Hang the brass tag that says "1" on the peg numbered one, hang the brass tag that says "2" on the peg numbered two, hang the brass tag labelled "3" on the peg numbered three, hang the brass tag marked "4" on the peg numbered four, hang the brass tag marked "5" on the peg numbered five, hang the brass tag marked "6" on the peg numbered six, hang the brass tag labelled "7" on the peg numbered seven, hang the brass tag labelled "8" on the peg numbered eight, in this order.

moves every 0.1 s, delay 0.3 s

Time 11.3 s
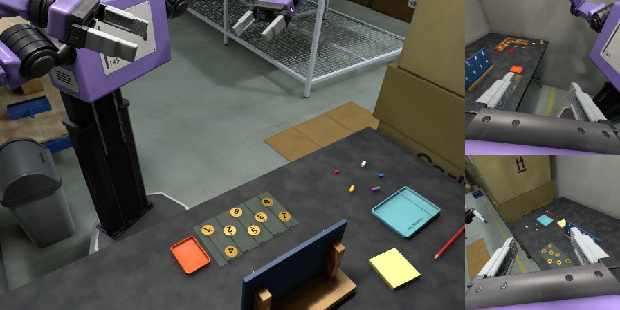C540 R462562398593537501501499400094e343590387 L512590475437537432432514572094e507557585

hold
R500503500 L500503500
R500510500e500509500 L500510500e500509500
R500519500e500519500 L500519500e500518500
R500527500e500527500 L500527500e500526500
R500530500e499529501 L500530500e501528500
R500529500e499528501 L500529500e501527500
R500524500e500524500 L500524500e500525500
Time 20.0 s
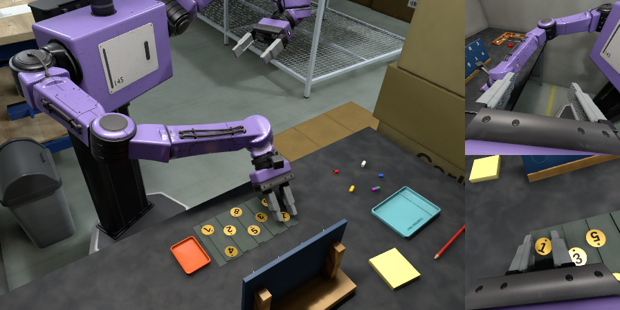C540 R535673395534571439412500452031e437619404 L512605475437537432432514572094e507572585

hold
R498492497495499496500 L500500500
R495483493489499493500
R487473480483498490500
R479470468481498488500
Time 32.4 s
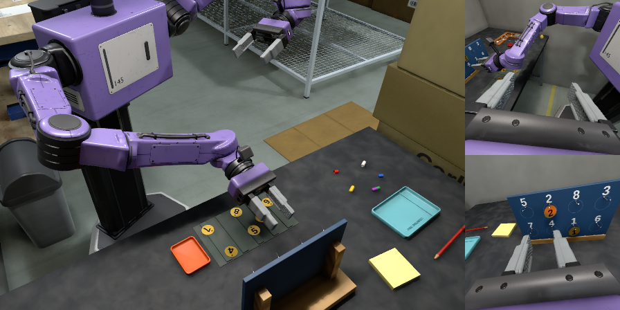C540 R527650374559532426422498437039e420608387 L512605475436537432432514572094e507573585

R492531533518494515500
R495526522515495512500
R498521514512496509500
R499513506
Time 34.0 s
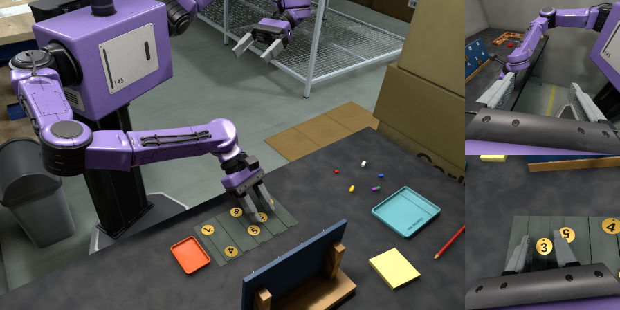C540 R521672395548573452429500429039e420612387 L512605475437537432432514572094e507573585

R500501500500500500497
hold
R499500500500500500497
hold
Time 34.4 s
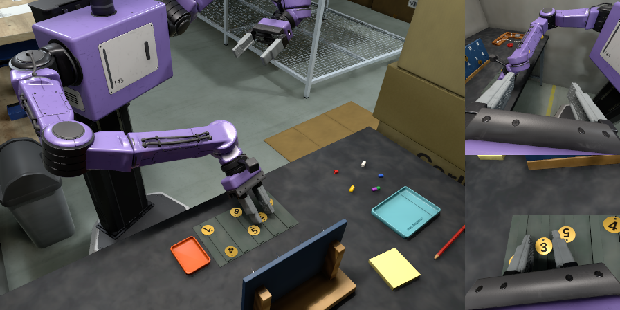C540 R521673395548573452429500430035e421613387 L512605475437537432432514572094e507573585

hold
hold
hold
R498490497496501497500
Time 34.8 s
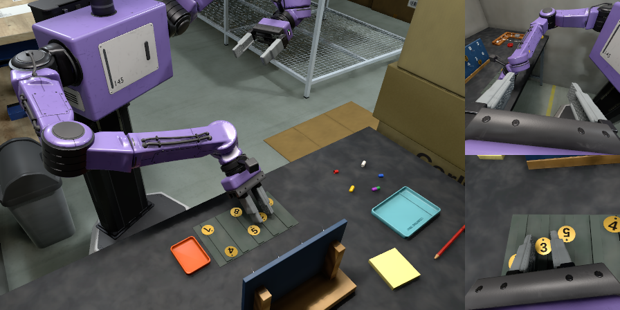C540 R521673395548573452429500430030e420613387 L512605475437537432432514572094e507573585

R496480492492502494500
R490469480487504490500
R485463468484505487500e479489488
R480460457482505485500
R478461449481505485500
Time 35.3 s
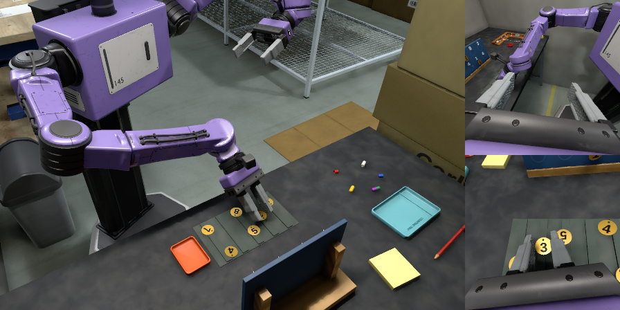C540 R520669393551568447428499431030e420611387 L512605475436537432432514572094e507573585

R477464443481506485500
R478465440481506485500
R481469438481506485500
R484472438480506485500
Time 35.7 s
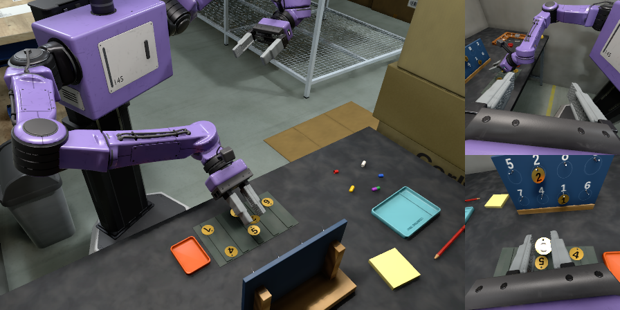C540 R513656378557546432424498435030e411607382 L512605475437537432432514572094e507572585

R490477442480506485500
R495483449481505486500
R501489462485504488500
R504494475489503491500
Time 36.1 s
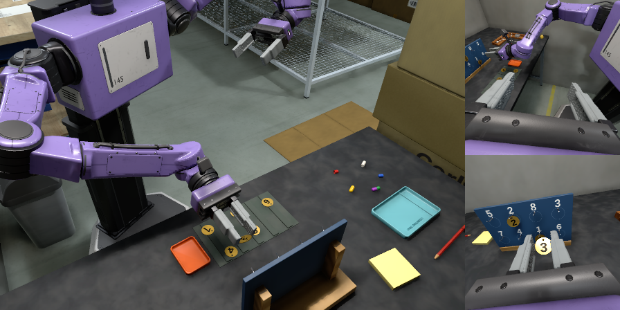C540 R507645357557519420419498441030e401606379 L512605475437537432432514572094e507572585

R504498488
hold
R500500499
hold
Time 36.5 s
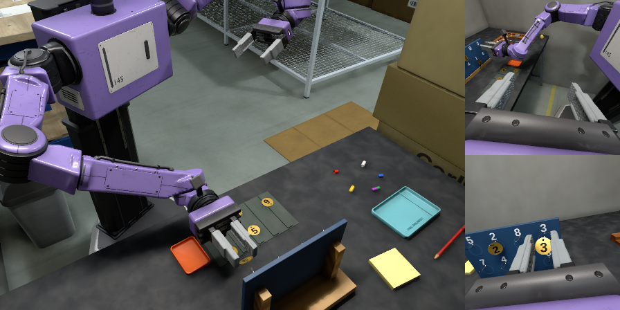C540 R507642344555497416416500445030e401608379 L512605475437537432432514572094e507572585

hold
R501500498
R502500496
R503501495
R502502495
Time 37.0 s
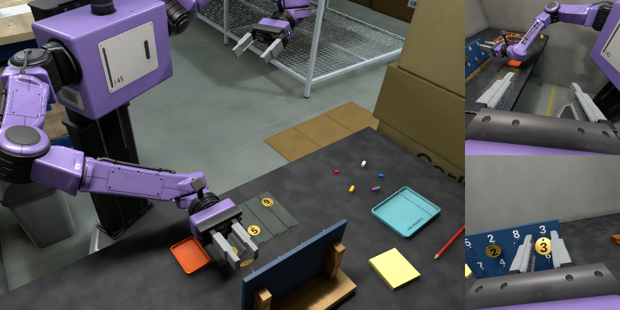C540 R508642344554496416416500446030e402609379 L512605475437537432432514572094e507572585

R502502496
R502502496
R503503496
R503503495
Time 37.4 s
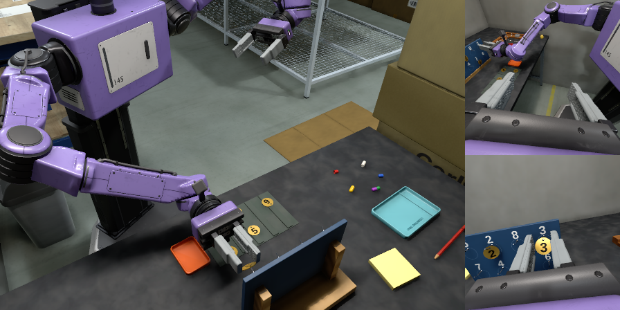C540 R508642342554496416416500446030e403609379 L512605475437537432432514572094e507572585

R503503495
R503501496
hold
hold
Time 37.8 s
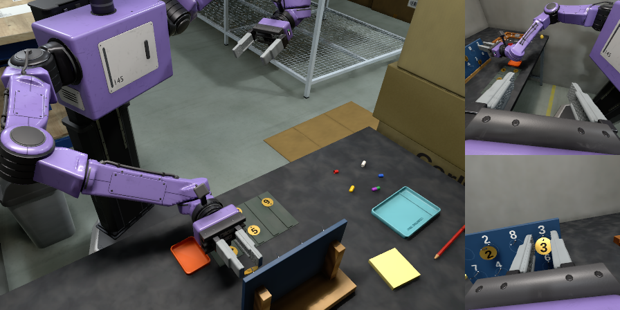C540 R509643340554496416416500446030e404610380 L512605475437537432432514572094e507572585

R500500500
hold
hold
R500500500500500500509
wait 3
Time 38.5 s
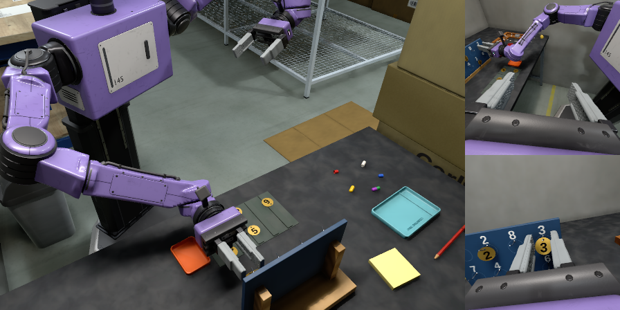C540 R510643340554496416416500446030e404610380 L512605475437537432432514572094e507572585

hold
hold
R499500503501494505500
R498500505502488511500
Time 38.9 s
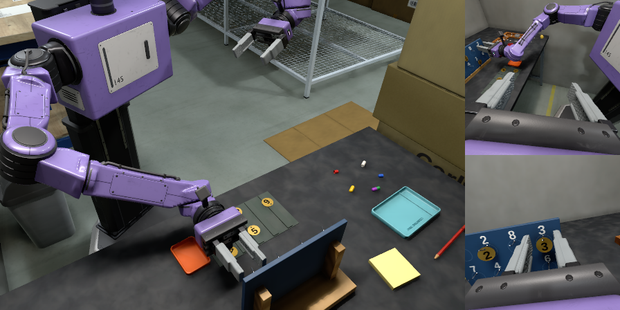C540 R510643340554496416416500446039e405610380 L512605475437537432432514572094e507572585

R496501509503484516500
R494503513503483517500e465490492
R494505517504482517500
R494507518504482516500
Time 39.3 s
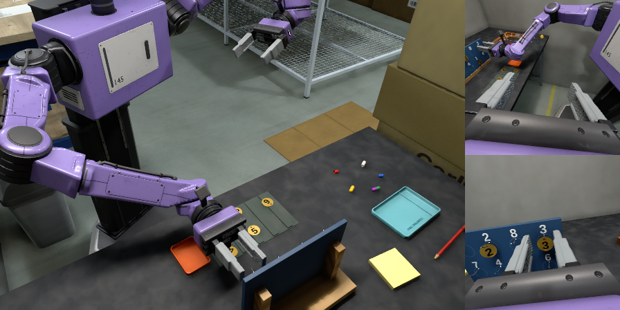C540 R510643340559500419419496441039e401609379 L512606475436537432432514572094e507572585

R495507519504482516500
R495509519504482517500
R496510519504482517500
R496510519504482517500
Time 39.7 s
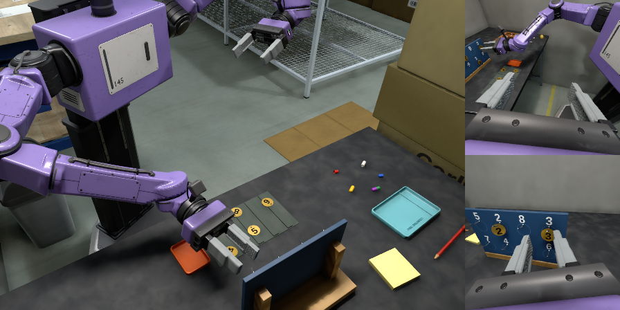C540 R508645345573516433435484426039e390605377 L512605475436537432432514572094e507573585

R496512518504482517500
R497512519504482517500
R497513518504482517500
R497513519504483517500
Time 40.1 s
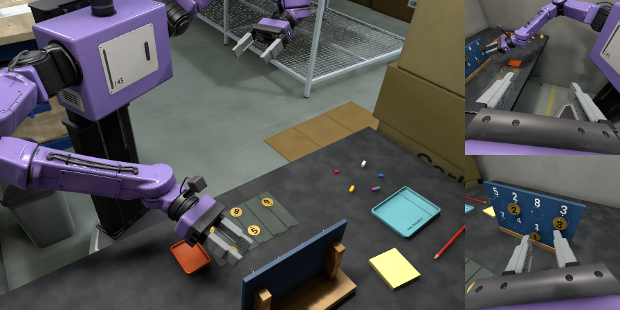C540 R506648352580534451456477413039e384601376 L512605475437537432432514572094e507573585

R497513518504483516500
R498513518504484516500
R500519524505485514500e551435531
R499517519505489511500e572425552
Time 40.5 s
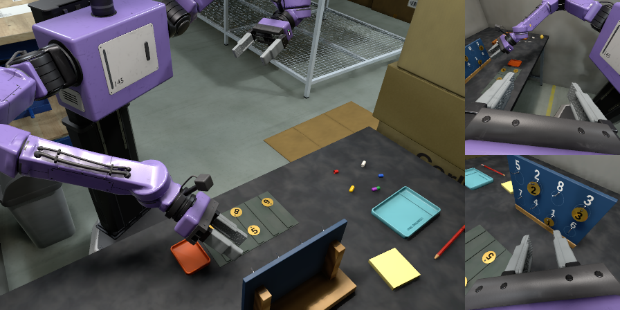C540 R505653359580552470481474405039e384592377 L512605475437537432432514572094e507573585

R497504503501495507500e575431565
R496493492499498504500e557453556
R497493494499498503500
R497502501501496504500
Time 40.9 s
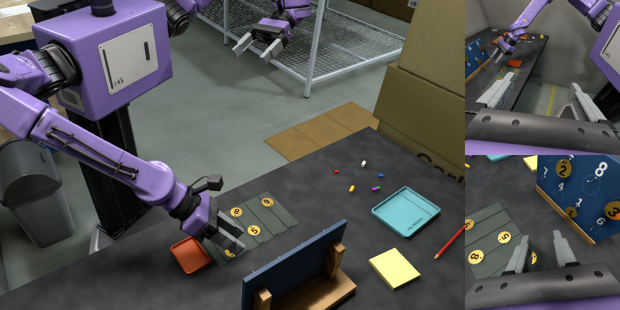C540 R505659367574566488504478402039e399573386 L511605475437537432432514572094e507573585

R498506503501496505500
R499509507502493508500
R499512512503488512500
R497516516503484516500
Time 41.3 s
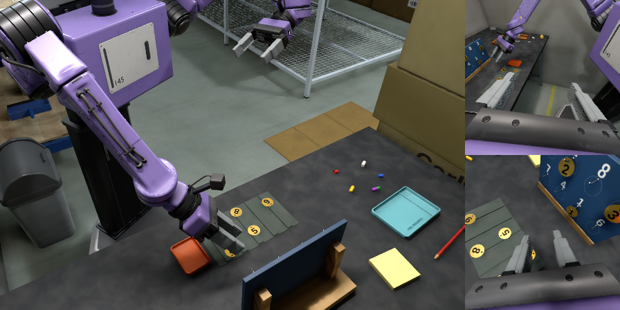C540 R504658365571570490508478403039e414560401 L512605475436537432432514572094e507572585

R496518516503483517500
R496518514504483517500
R497518511504483517500
R498515508504483517500
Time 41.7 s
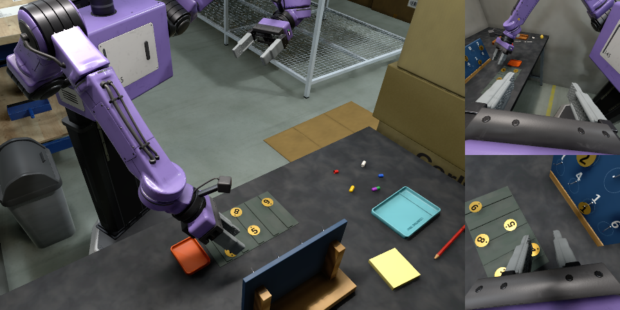C540 R504661368563578500523482404039e424561409 L512605475437537432432514572094e507572585

R500512505503484516500
R500507503502488512500
hold
R499501500
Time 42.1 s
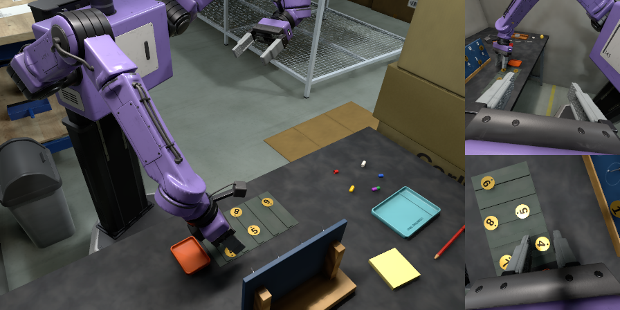C540 R503667372544588515544493411039e433568413 L512605475437537432432514572094e507572585

hold
hold
R500501500
R501507500
